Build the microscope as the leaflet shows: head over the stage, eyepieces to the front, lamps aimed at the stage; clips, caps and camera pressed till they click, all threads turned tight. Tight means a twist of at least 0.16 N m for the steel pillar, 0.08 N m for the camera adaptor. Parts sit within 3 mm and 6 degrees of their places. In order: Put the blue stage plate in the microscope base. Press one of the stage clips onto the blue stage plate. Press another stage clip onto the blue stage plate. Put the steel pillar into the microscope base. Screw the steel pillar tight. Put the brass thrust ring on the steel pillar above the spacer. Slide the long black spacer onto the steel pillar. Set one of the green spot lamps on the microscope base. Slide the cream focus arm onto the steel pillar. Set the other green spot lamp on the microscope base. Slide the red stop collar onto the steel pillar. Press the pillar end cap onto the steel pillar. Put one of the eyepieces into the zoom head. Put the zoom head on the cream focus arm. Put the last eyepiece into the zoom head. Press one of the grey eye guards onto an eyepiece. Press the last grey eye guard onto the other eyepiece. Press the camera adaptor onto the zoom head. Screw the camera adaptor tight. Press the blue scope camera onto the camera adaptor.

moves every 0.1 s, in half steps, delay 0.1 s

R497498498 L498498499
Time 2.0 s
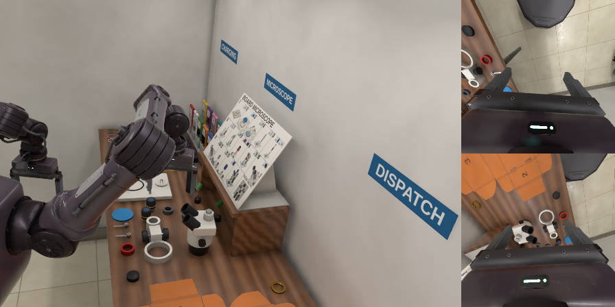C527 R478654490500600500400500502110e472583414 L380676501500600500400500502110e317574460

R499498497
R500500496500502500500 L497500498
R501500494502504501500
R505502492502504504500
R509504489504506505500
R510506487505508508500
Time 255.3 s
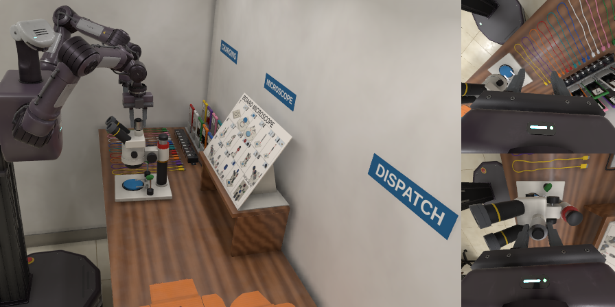C527 R431660613503600500594497533035e401577540 L412655670499600500542500591054e339580693

R498500499504592500500
R498500499504604500500
R498500499504604500500
R498500499504606500500e513510501
R498500499504606500500e503502502
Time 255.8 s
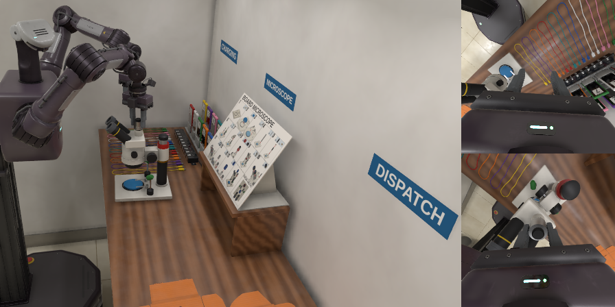C527 R431660613503600500587498451035e407581540 L412656670499600500542500591054e339580693

R498500499504604500500e499498502
R499500497504604500500
R499500497504606500500e502502501
R499500497504606500500
R499500497504606500500e502502501
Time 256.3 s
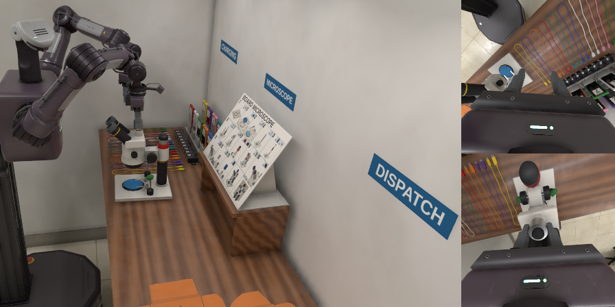C527 R431660613503600500504500400035e407581540 L411656670499600500542500591054e339580693

R499500497504606500500e496498502
R499500497504606500500e499498502
R499500497504606500500e504502500
R499500497504604500500e502502501
R499500497504604500500e504504500
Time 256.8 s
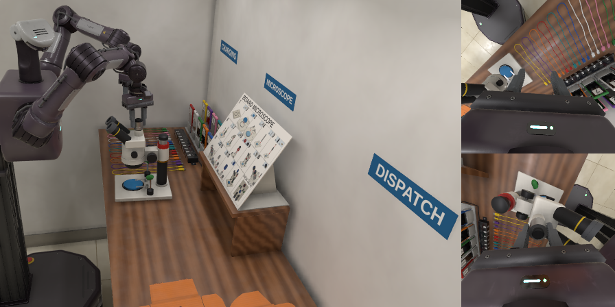C527 R431660613502600500417502444035e407581540 L412655670499600500542500591054e339580693

R499500497503606499500e504502500
R499500497503606499500e499500502
R499500497503606499500e502502501
R499500497503606499500e502502501
R498500496503604499500e502502501
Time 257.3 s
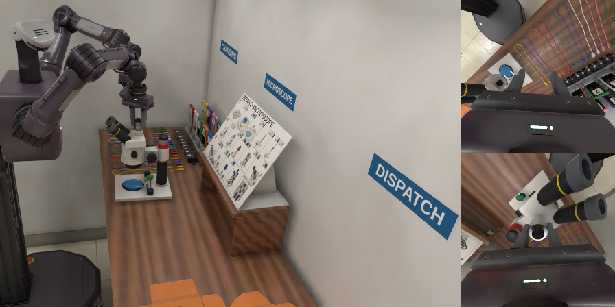C527 R431660613502600500409502541035e407581540 L411655670499600500542500591054e339580693

R498500496503598499510
R498500496503560499500
R497500498501520498500
hold
R498498499500492500500
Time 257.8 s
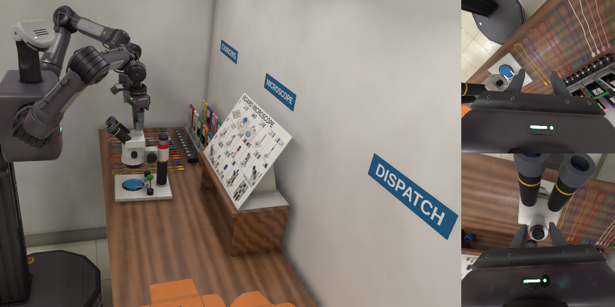C527 R431660613503600500446502584045e409582539 L412655670499600500542500591054e338580693

R498498499500454500500e489490503
R498498499498414499500
R499498497498398499500
R498500499497396501500e477484507
R498498499497394501500
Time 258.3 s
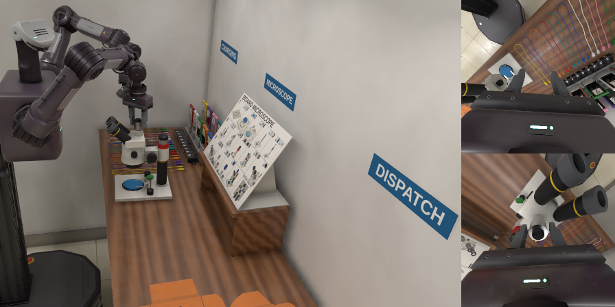C527 R431660613503600501406502535045e406580539 L412655670499600500542500591054e338580693

R497498498497394498500
R498500496497396498500e493494503
R499500497498396499500e506502501
R498498499497394501500e503502502
R499498497497394501500e501502503
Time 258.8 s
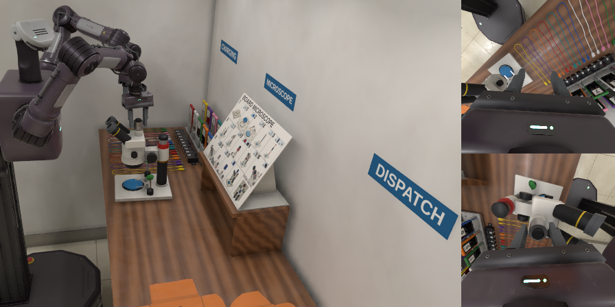C527 R431660613503600501421502438045e401577540 L411655670499600500542500591054e339580693

R498498499498394499500e503502502
R497498498498394499500
R498500496497396498500e502502504
R498500499497396498500
R498500499497394501500e503502502
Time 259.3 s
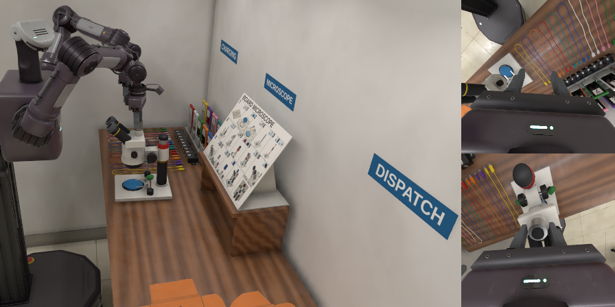C527 R431660613503600500511500401045e401577540 L411655670499600500542500591054e338580693

R499498497497394501500e507504500
R499498497498394499500e502502501
R497498498498394499500e503502502
R497500498498396499500
R498500499498396499500e501500506
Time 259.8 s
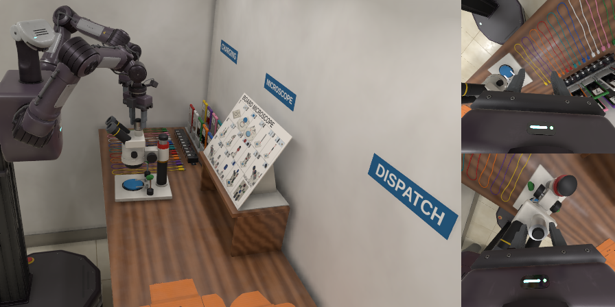C527 R431660613503600501590498457045e401577540 L412655670499600500542500591054e338580693

R498498499496394500500e506504506
R499498497496402500500
R499500497498440499500e499500502
R497500498500480500500
hold
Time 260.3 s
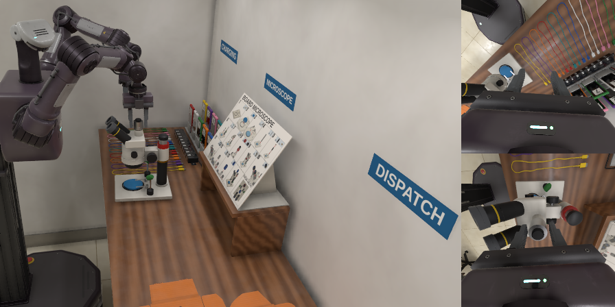C527 R431660613503600500594497533045e401577540 L411656670499600500542500591054e338580693

R499498497500500500475
hold
hold
hold
hold
hold
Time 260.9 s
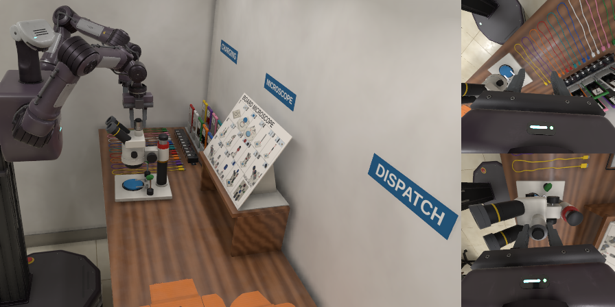C527 R431660613503600500594497533035e401577540 L411655670499600500542500591054e338580693

hold
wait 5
R499500497503546499500
R499500497504590500500
R499500497504604500500
R499500497504606500500
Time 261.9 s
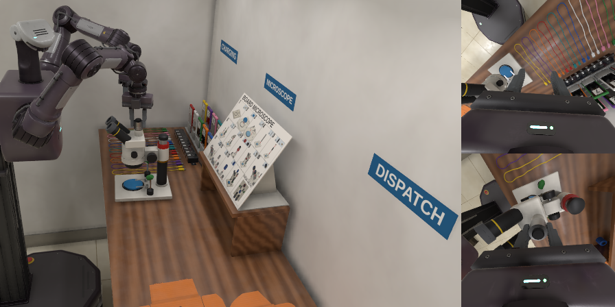C527 R431660613503600500599497489034e403579540 L412655670499600500542500591054e339580693

R499500497504606500500e516512501
R499500497504604500500e503502502
R499500497503604499500e503502502
R499500497503606499500e503502502
R499500497504606500500e504502500
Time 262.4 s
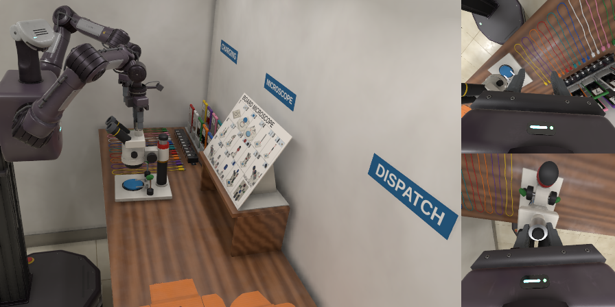C527 R431660613502600500543499410034e407581540 L411655670499600500542500591054e338580693

R499500497504606500500e502500501
R499500497503604499500e498498503
R499500497503604499500e502502501
R499500497503606499500e502502501
R499500497503606499500e502502501
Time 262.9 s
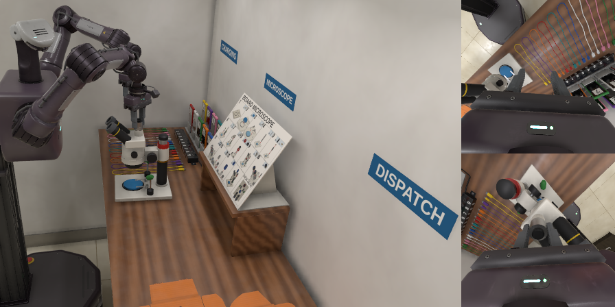C527 R431660613502600500438501422034e407581540 L411656670499600500542500591054e339580693

R499500497503606499500e502502501
R499500497503606499500e502502501
R499500497503604499500e497498501
R499500497503604499500e502502501
R499500497503606499500e502500501
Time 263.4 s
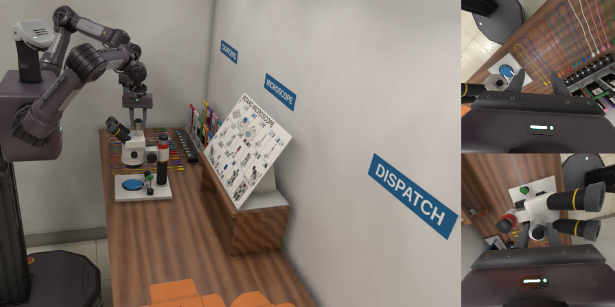C527 R431660613502600500400502501034e407581540 L411655670499600500542500591054e339580693

R499500497503606499500e504504500
R499500497503606499500e504504500
R499500497503598499510e503502502
R499500497503560499500
hold
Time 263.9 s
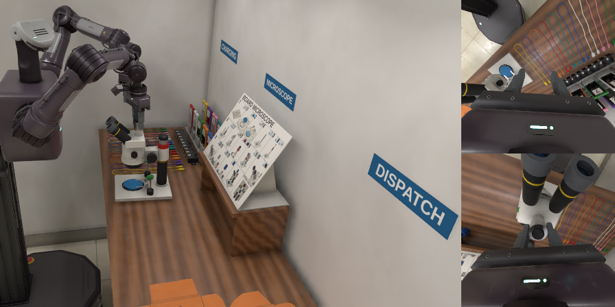C527 R431660613502600500443501582034e408581539 L411655670499600500542500591054e339580693

hold
R497498498500492500500
R497498498498456499500
R498498499498416499500e480484506
R498498499498398499500
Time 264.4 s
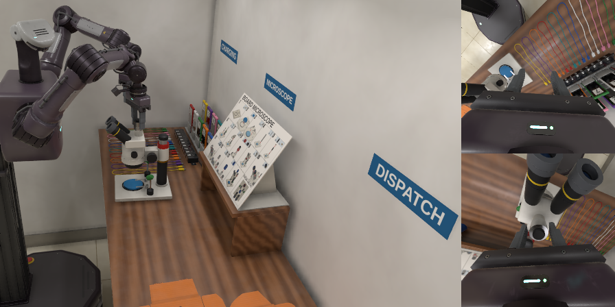C527 R431660613503600500428502569044e407581539 L412655670499600500542500591054e339580693

R497498498498394499500
R497498498498394499500
R499500497497394498500
R499500497497394498500e497498508
R498498499497396501500
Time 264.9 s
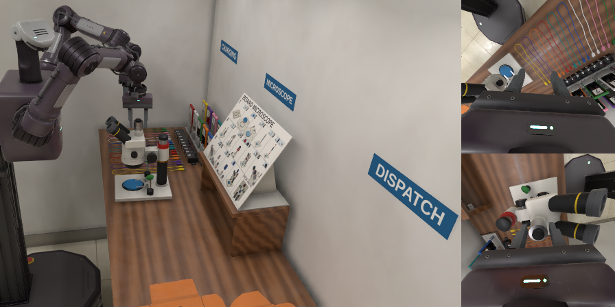C527 R431660613503600500403503474044e401577540 L412655670499600500542500591054e339580693

R498498499497396501500e505504503
R497498498497394498500
R498500496498394499500e503502502
R497500498498394499500e509504501
R498500499498394499500e502502504
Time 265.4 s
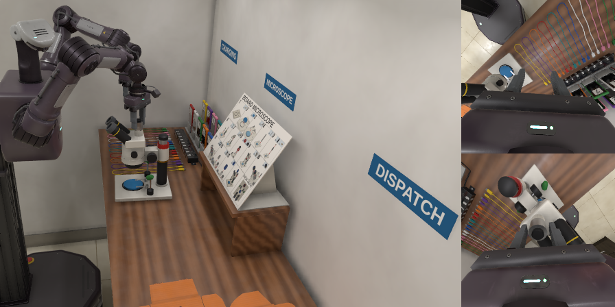C527 R431660613502600501471501404044e401577540 L411655670499600500542500591054e339580693

R499498497497396498500e501502506
R499498497497396498500
R498498499497394501500e502500504
R497498498497394501500e508506503
R499500497498394499500e503502502
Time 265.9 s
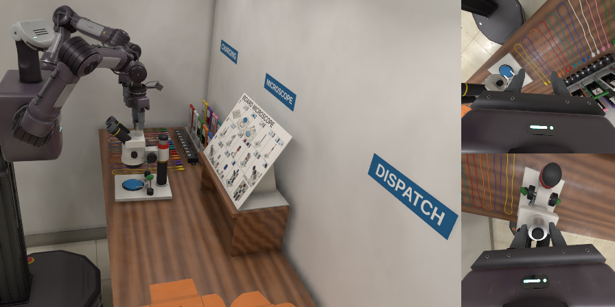C527 R431660613502600500566499425044e401577540 L411655670499600500542500591054e338580693

R499500497498394499500e502502504
R497498498498396499500e501500506
R497498498497396498500e502500504
R498500499497402498500
R498500499497438501500e501502506
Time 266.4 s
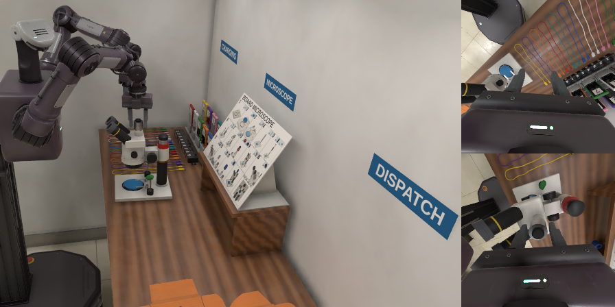C527 R431660613503600500597497524044e401577540 L412655670499600500542500591054e339580693

hold
hold
R499500497500500500475
hold
hold
hold
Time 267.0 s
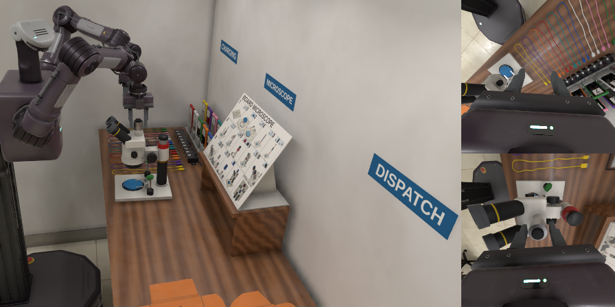C527 R431660613503600500594497533044e401577540 L412655670499600500542500591054e338580693

hold
hold
hold
hold
R498498499503546499500
R498498499503592499500
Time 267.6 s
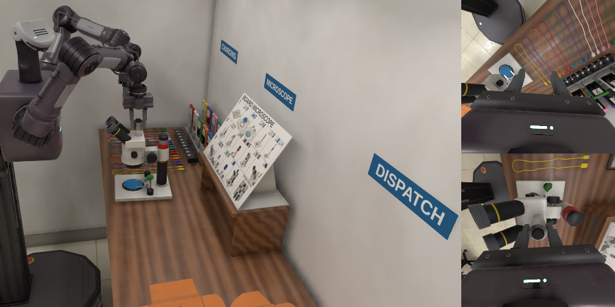C527 R431660613503600500598497519035e403578540 L411655670499600500542500591054e339580693

R499498497504604500500
R499498497504604500500
R498498499503606499500e511508502
R498498499503606499500e502500501
R499498497504606500500e500500500
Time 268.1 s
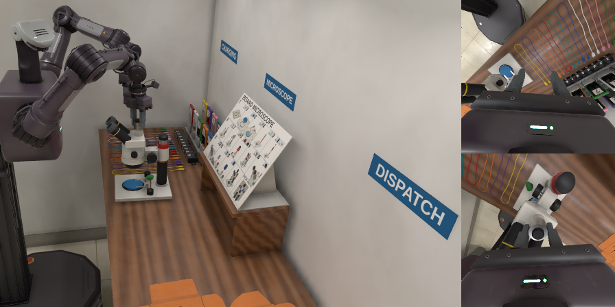C527 R431660613503600500568498427035e407581540 L412655670499600500542500591054e338580693

R499498497504604500500e502502501
R499498497503604499500e502502501
R499498497503606499500e503502502
R499498497504606500500e499498502
R499498497503606499500e502500501
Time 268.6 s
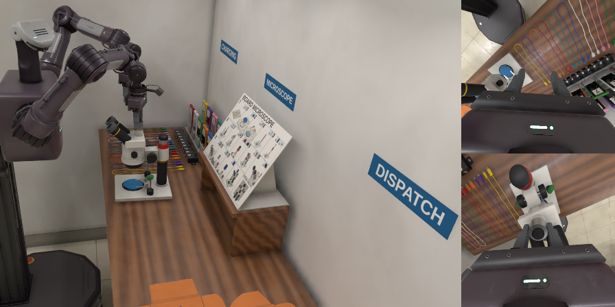C527 R431660613502600500484501401035e407581539 L412655670499600500542500591054e338580693

R499498497503606499500e501500503
R499498497503606499500e502502501
R499498497503604499500e499500502
R499498497503606499500e499500502
R499498497503606499500e499498502
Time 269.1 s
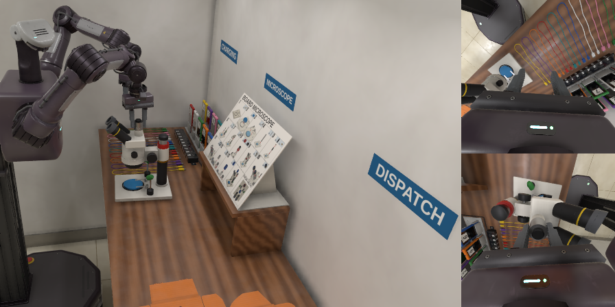C527 R431660613502600500404502472035e407581539 L412656670499600500542500591054e338580693

R499498497503606499500e502500501
R499500497503606499500e501502503
R499504497503604499500
R499506497503604499500e506504501
R499508497503598499500e503502502
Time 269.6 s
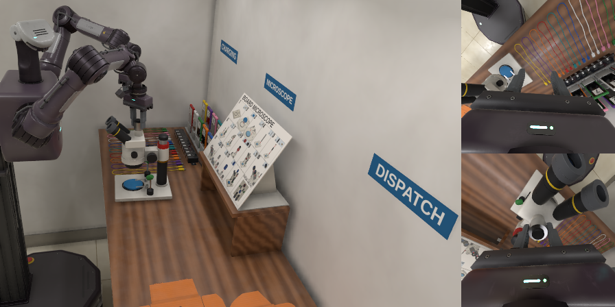C527 R431660613502600500425502566035e408582540 L411655670499600500542500591054e338580693

R499508497503560499500e507506500
R499508497500522500500
hold
hold
R498504496500500500500
R498502496500500500517
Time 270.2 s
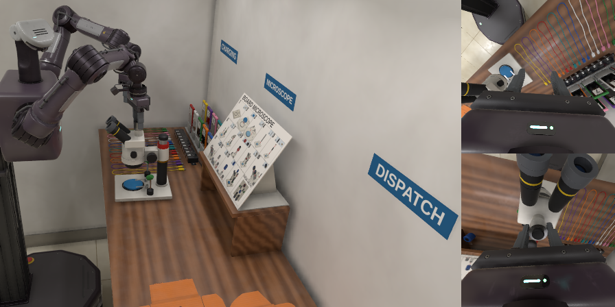C527 R431661613503600500446501584035e408582539 L411656670499600500542500591054e339580693

hold
hold
hold
R499500497
hold
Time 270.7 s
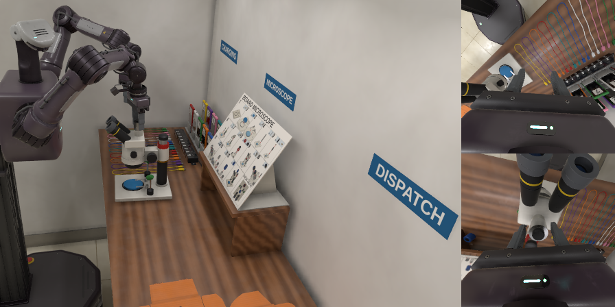C527 R431661613503600500446501584052e408582539 L412656670499600500542500591054e339580693

hold
R497498498
hold
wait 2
R499470497
R501444494
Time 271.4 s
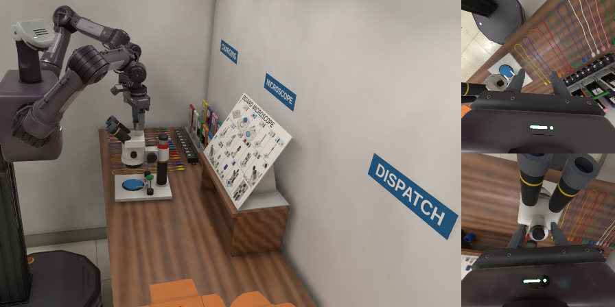C527 R432658613503600500446501584052e407581539 L412656670499600500542500591054e338580693

R514440481499494497500e461472499
R535456463497488493500e460474492
R556490448496478488500e481490481
R571528436494466482506e502504471
R576552434489458479500e509508470
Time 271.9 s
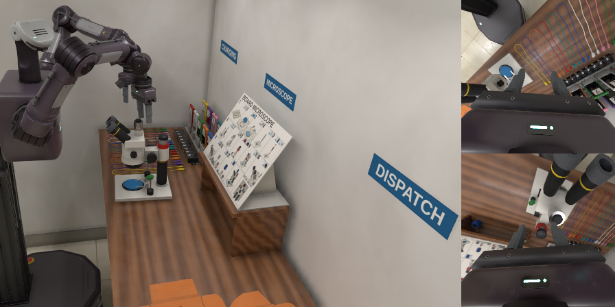C527 R441651604510600499435507576052e400577537 L411655670499600500542500591054e338580693

R572560437486454477500e520518472
R568562441484450473500e527524472
R566564442479448473500e531530472
R567564445475446472500e536534476
R568564444469444471500e541540476
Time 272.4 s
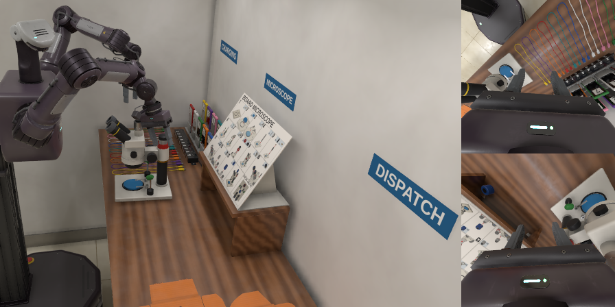C527 R462668587534594493413534536058e406582527 L411655670499600500542500591054e338580693

R568564444464444471500e546550475
R568566444461444471500e549562471
R568564444457446471500e547568470
R566562442453448473500e546578467
R567560445450452474500e544590464
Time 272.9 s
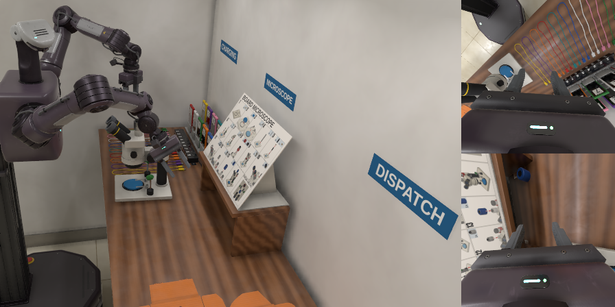C527 R481686572562577487423557472058e417596519 L412655670499600500542500591054e338580693

R567562445448456474500e536594461
R565562444447458476500e523590463
R565560444447462476500e512580462
R565560444447468476500e508568472
R565560444447474479500e509552489
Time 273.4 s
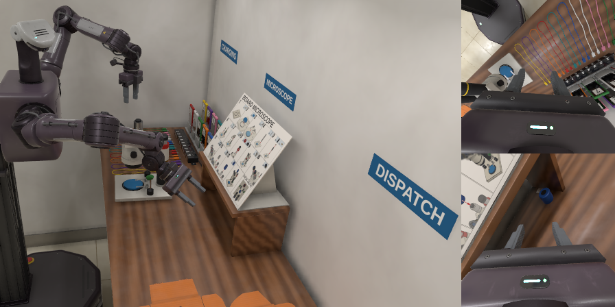C527 R500704556583554483456542420058e425620508 L412655670499600500542500591054e338580693

R567560445451478481500e514534511
R569556449454480483500e518536521
R572550456460484485500e517548522
R571544462467488489500e517558522
R561530474479492492500e513552520
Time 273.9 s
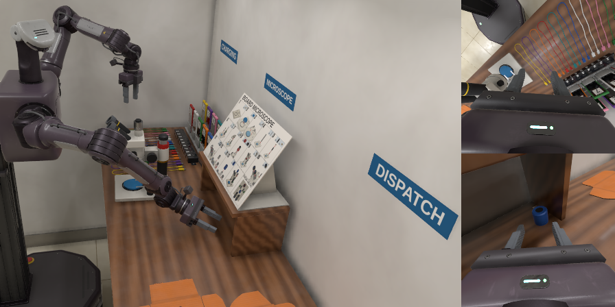C527 R520720542593532479476507403058e428632510 L412655670499600500542500591054e338580693

R546516486492494495500e510540514
R524506496
hold
R498496503500500500500
hold
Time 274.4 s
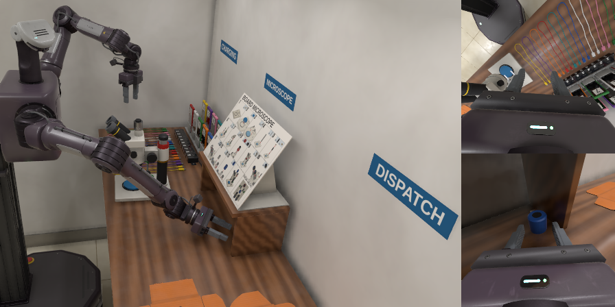C527 R528724539594528480479500402058e430640512 L412655670499600500542500591054e338580693

hold
hold
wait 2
R498498503
hold
hold
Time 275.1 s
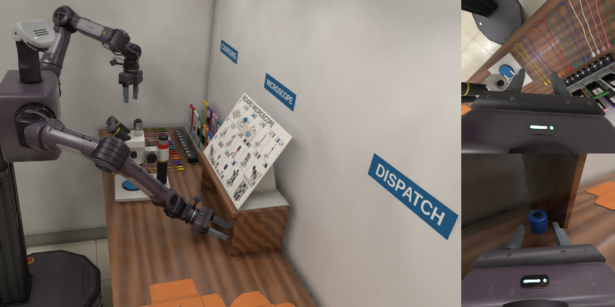C527 R528724539594528480479500402058e430640512 L412655670499600500542500591054e338580693

hold
R515500498e500518504
R533504492e501530506
R539508491e503534511
R536508494e503540511
R530506493e503532514
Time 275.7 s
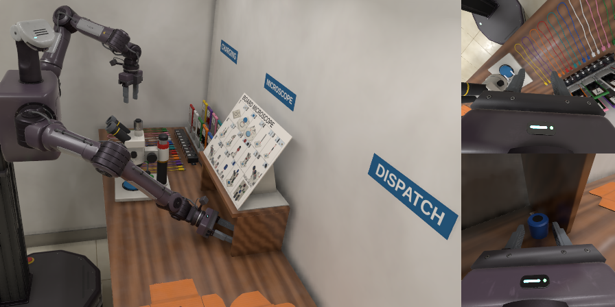C527 R535725538594528480479500402058e430645513 L412656670499600500542500591054e338580693

R521504492e503524514
hold
R500498500
hold
R497498501501500498474
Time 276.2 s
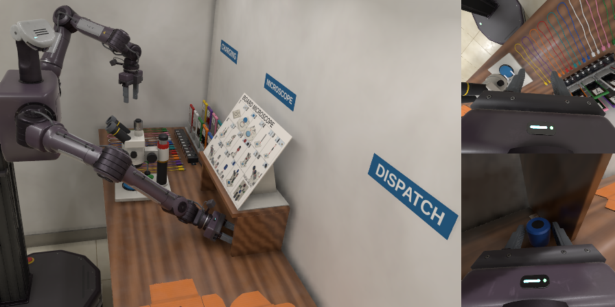C527 R540727537594528480479500402058e430650515 L412655670499600500542500591054e338580693

hold
hold
hold
hold
hold
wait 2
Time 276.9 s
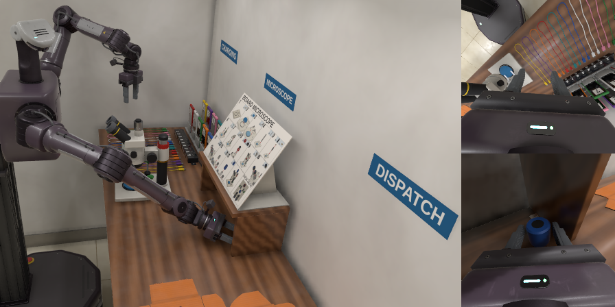C527 R540727537594527480479501402051e430650515 L412655670499600500542500591054e338580693

hold
hold
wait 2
R488486504e496498491
R476476509e491496476
R468466510500498500500e482492461
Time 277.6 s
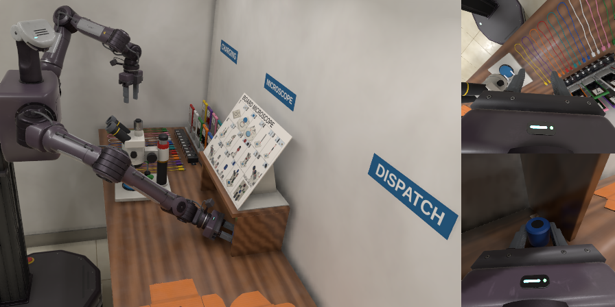C527 R539725537594528480479501402046e430649514 L412656670499600500542500591054e338580693

R461462513500494500500e480488457
R459464517498490499500e479484461
R456466525498486499500e477488462
R449462532500480500500e470498450
R441452538500476500500e454500441
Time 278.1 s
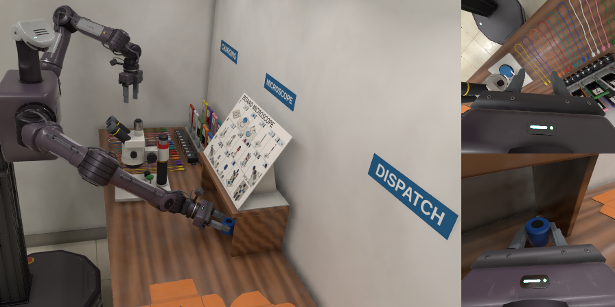C527 R528716543595528489488500401046e424645501 L412655670499600500542500591054e338580693

R431442542500470500500e446500436
R425436548501464498500
R423436551499460497500
R421436555498456499500
R421438555500454500500
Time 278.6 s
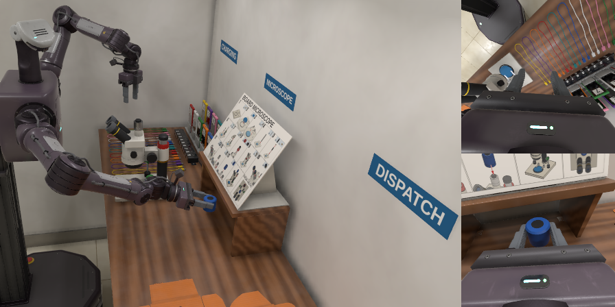C527 R508700555594528520520500402046e408643484 L412655670499600500542500591054e338580693

R420438554500452500500
R417438554500450500500
R415438553499448502500
R413438552499448502500
R413438552499448502500
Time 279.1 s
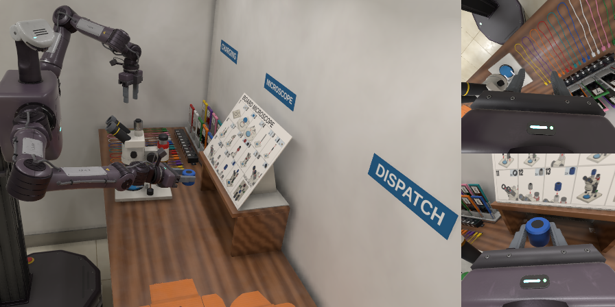C527 R486683570575528560562499422046e388642472 L412655670499600500542500591054e339580693

R413440552499448502500
R412440551500448500500
R411440548500448500500
R411438548499448502500
R410438545499450502500
